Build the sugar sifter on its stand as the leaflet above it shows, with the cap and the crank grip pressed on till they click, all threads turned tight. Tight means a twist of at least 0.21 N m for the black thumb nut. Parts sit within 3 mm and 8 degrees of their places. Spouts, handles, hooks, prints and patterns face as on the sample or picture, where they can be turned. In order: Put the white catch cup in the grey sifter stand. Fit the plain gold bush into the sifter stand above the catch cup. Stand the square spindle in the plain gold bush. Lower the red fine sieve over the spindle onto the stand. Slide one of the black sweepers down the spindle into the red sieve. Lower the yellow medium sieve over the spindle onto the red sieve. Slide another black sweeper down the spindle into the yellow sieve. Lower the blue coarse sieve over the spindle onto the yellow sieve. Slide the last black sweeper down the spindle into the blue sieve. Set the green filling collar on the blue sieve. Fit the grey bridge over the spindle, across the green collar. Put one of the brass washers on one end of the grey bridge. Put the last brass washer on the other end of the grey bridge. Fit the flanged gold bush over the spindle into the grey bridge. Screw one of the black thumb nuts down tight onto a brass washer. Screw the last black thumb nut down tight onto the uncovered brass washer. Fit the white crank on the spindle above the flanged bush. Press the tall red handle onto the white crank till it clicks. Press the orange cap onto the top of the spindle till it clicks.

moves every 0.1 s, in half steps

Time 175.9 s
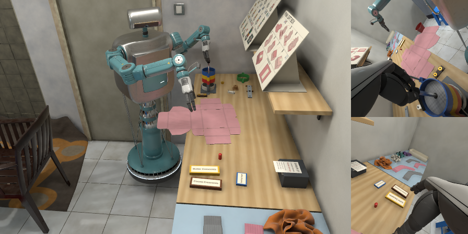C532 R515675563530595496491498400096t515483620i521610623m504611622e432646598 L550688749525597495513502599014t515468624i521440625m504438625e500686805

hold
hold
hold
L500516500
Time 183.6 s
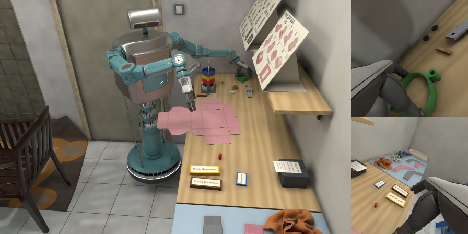C532 R515675563530595496491498400096t515483620i521610623m504611622e432646598 L628741786502600500402502518096t515515622i521398625m504393625e532686791

Lm500505500
Lm500505500
Lm500505500
Lm500505500
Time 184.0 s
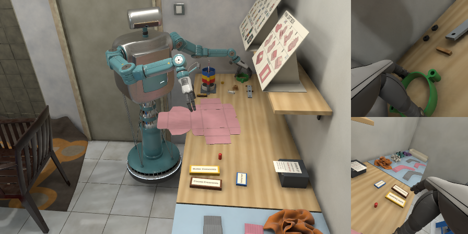C532 R515675563530595496491498400096t515483620i521610623m504611622e432646598 L628741786502600500402502518096t515516621i521398625m504400625e532686791

Lm500505500
Lt500496501i500499499m500501500
Lt500489504i500502501m500501501
Lt500483505i500506502m500503501
Lt500480505i500509502m500506500
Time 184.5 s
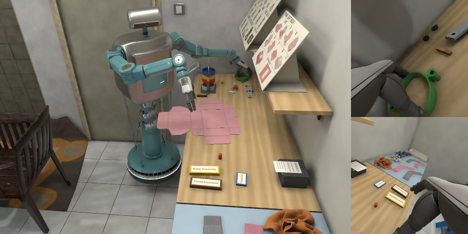C532 R515675563530595496491498400096t515483620i521610623m504611622e432646598 L628741786502600500402502518096t515513623i521398625m504400626e532686791

Lt501483504m500508500
hold
hold
L498488500
L496474500
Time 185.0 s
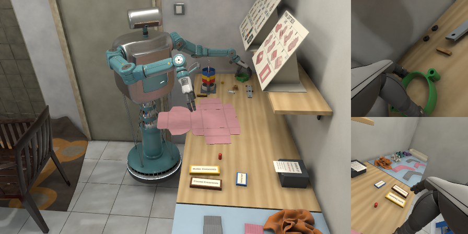C532 R515675563530595496491498400096t515483620i521610623m504611622e432646598 L627739786501600500402501518096t515513623i521399626m504401625e532686791

L482456499
L462448500500502498500
L438452501500504500500
L422460502500506500500e428504539
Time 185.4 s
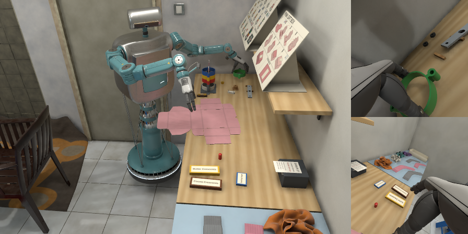C532 R515675563530595496491498400096t515483620i521610623m504611622e432646598 L618730786502600500402502520096t515513623i521399626m504401625e524686797

L416466502500506500500
L418470500500506502500
L438480499500504502500
L460488500t499484504
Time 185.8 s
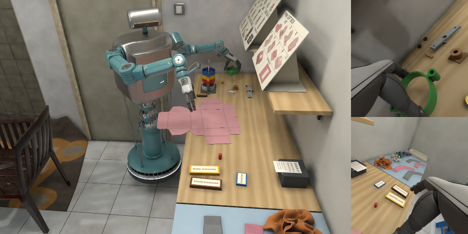C532 R515675563530595496491498400096t515483620i521610623m504611622e431646598 L603724786502600501403502523096t515513623i521399626m504401625e510687803

L480494501
hold
hold
L500500498500502500500
hold
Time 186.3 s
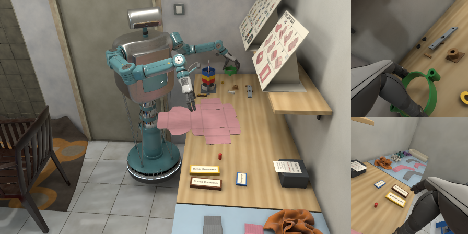C532 R515675563530595496491498400096t515483620i521610623m504611622e432646598 L601724786502600500403502524096t515513623i521399626m504401625e507687803

L500500500
hold
R500494500 L500496500
R500482502e506508508 L500484500e502492498
R500466502e509504514 L500470500498500500500e502480498
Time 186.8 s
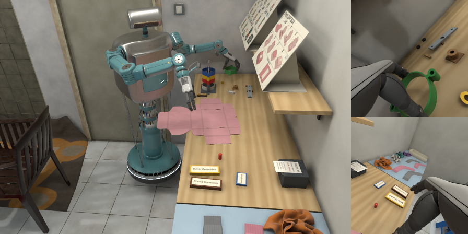C532 R515673563530595496491498400096t515483620i521610623m504611622e432646599 L601722786502600500403502524096t515513623i521399626m504401625e508687803

R498456502e513494521 L500456500e502472498
R498448502e513484521 L500450500e504466498
R500452500e511478521 L500448500e504464500
R500460500e509474518 L500458500e502466500
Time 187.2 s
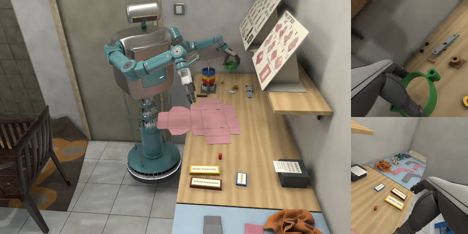C532 R515662563530595496491498400096t515483620i521610623m504611622e435643603 L601712786502600499403502524096t515513623i521399626m504401625e508680803

R500462500e507472518 L500460500e502466500
R500460500e507470516 L500460500e502466498
R500462500e507472516 L500460500e502466498
R502462500e509472518 L500462500t500485504i499509502e502466498
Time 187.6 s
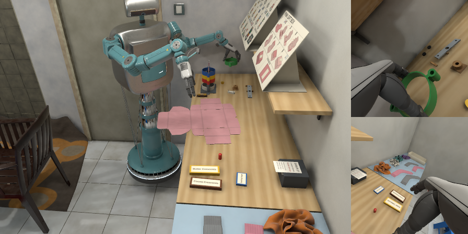C532 R515654563530595496491498400096t515483620i521610623m504611622e436637606 L601704786502600499403502524096t515513623i521399626m504401625e508673803

R500464498e509472518 L500462500e502464498
R502464498e511472521 L500462500e502464498
R500472498e511478521 L500468500e500468496
R502486500e511492519 L500482500e500482494
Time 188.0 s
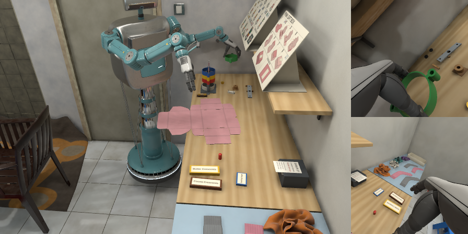C532 R515647563530595496491498400096t515483620i521610623m504611622e439631611 L601696786502600500403502524096t515513623i521399626m504401625e509666802

Re507504512 Le500494494
hold
L500498498502500500500
L500498500
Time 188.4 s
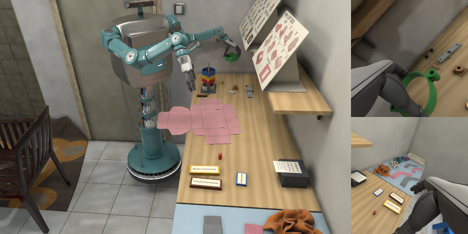C532 R515647563530595496491498400096t515483620i521610623m504611622e440632612 L601696786502600500403502524096t515513623i521399626m504401625e509665802

hold
B501498501
B503490510
B508477525
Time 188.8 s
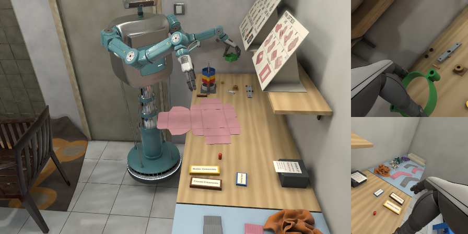C532 R516646563530595496492498400096t515483620i521610623m504611622e440632611 L600696787502600500403502523096t515513623i521399626m504401625e507665801

B513463539
B517453549
B519449554
B518451553
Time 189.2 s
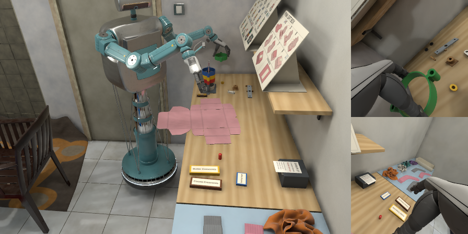C532 R526647557530595500506498400096t515483620i521610623m504611622e445632595 L578695791502600501400502509096t515513623i521399626m504401625e484665793

B515458545
B511469534
B506483519
hold
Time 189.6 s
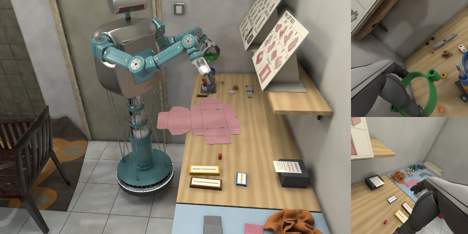C532 R535647555530595504517499401096t515483620i521610623m504611622e450632584 L561695793502600501400502498096t515513623i521399626m504401625e468665785

hold
hold
hold
hold
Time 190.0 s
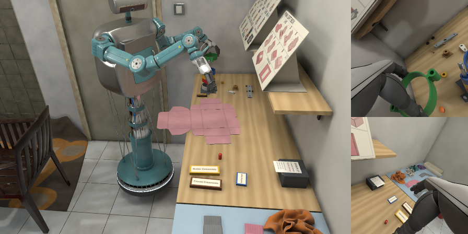C532 R535646556530595503517498401096t515483620i521610623m504611622e450632584 L562696794502600501400502499096t515513623i521399626m504401625e468665785

hold
hold
L498488492
L497470480500502500500
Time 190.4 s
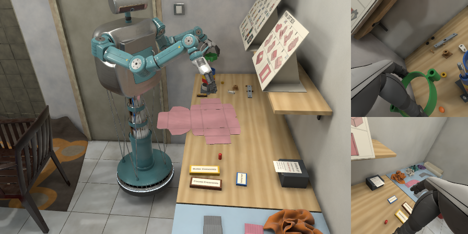C532 R535646556530595503517498401096t515483620i521610623m504611622e450632584 L562695793502600501400502499096t515513623i521399626m504401625e468665785

L498448462500504500500
L496432448500506500500
L491434434500506500500t499486503
L484446421500508502500
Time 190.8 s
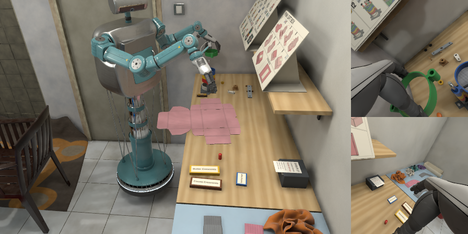C532 R535646555530595503517498401096t515483620i521610623m504611622e450632584 L561683783502600501400502502096t515513623i521399626m504401625e470662787

L478466409498508502500
L474482401498508500500
L473492399498508500500
L472494401500508502500
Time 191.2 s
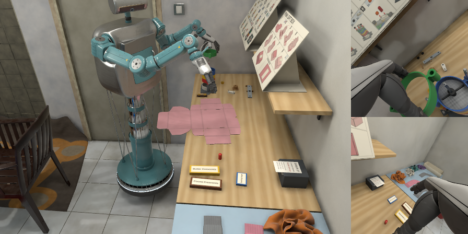C532 R535646555530595503517498401096t515483620i521610623m504611622e450632584 L556678763502600500400502508096t514513622i521400626m504401625e471663786

L478504419500508502500
L485516441
L491524468
L497522486498502500500t501486504
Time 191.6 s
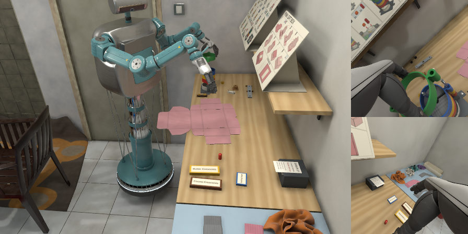C532 R535646555530595503517498401096t515483620i521610623m504611622e450632584 L553680749501600501401501511096t514513622i521400626m504401625e472665785

L500514496
hold
hold
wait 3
L500502500
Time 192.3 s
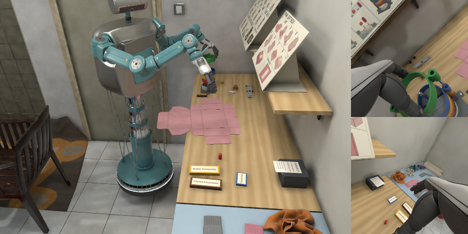C532 R535646555530595503517498401096t515483620i521610623m504611622e450632584 L553682749501600500401501512096t515514622i521400626m504401625e471665784

L502504498502498502500
L504506496
L502508496
L500510498
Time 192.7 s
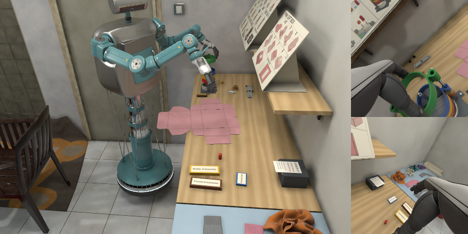C532 R535647555530595503517498401096t515483620i521610623m504611622e450632584 L553683748500600501401500511096t515514622i521400626m504401625e472665784

L500510500
L500510500
L500512500
L500512500t499486504
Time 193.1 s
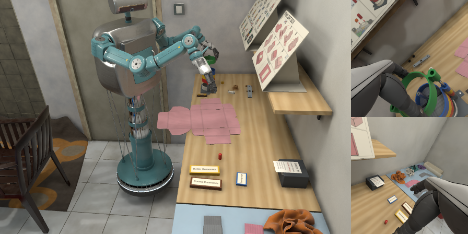C532 R535646555530595503517498401096t515483620i521610623m504611622e450632584 L553686748500600501401500511096t515514622i521400626m504401625e471666784

L500510500
L500510500
L500510500
Le498496504
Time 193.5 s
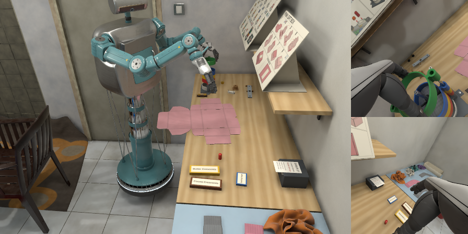C532 R535646555530595503517498401096t515483620i521610623m504611622e450632584 L553688748500600501401500511096t514514622i520400626m504401625e470667783

L500502500
hold
hold
L500518500
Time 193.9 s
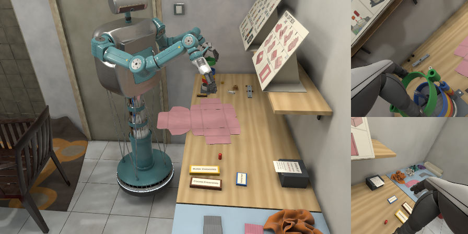C532 R535646555530595503517498401096t515483620i521610623m504611622e450632584 L553688748500600501401500511096t514514622i520400626m504401625e470666784

L500536500
L500550500
L500554500
L498542500
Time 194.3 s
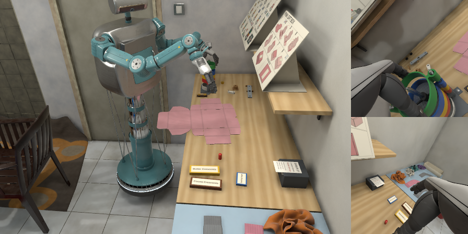C532 R535646555530595503517498401096t515483620i521610623m504611622e450632584 L553697748500600501401500511096t514514622i520400626m504401625e466669782

L498524500
L500510500
hold
hold
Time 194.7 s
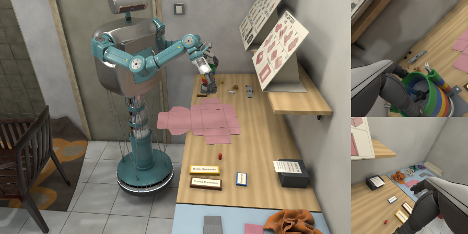C532 R535646555530595503517498401096t515483620i521610623m504611622e450632584 L553701748500600501401500511096t514514622i520400626m504401625e465670781

hold
Lt500493502i500504501m500504500
Lt500501500i500501500m500501500
Li500499500m500499500
Lt500501500i500498500m500498500
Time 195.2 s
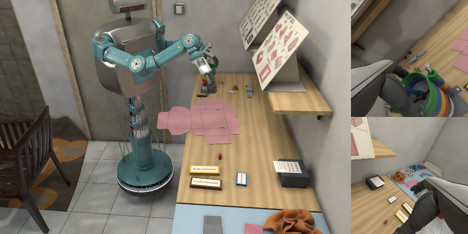C532 R535646555530595503517498401096t515483620i521610623m504611622e450632584 L553701748500600501401500511096t515516622i520399626m504401625e465670781

Lt500501499i500498499m500497500
Lt500502499i500498499m500497500
Lt500505497i500491496m500490498
Lt500503498i501489494m500491497
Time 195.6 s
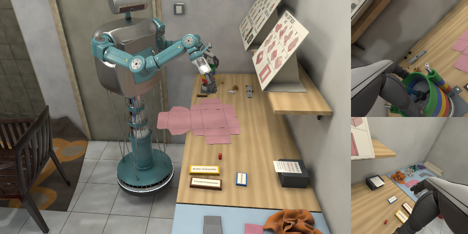C532 R535647555530595503517498401096t515483620i521610623m504611622e450632584 L553701748500600501401500511096t514519620i520397625m504395625e465670781

Lt501500500i501489494
Lt501497501i501496497
Li500499500
Li500501501
